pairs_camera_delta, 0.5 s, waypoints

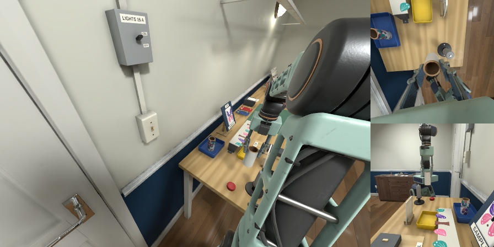R 310 124 594, -1 83 56, 87 28 -40, 46. Base. Camera 686, 0 -83 -56

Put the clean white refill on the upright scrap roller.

position x=+58 y=+19 z=-42 rotation rx=-0.2 ry=+7.4 rz=+4.6 grip=-4 | base forward=+0 left=+0 turn_left=+0.0
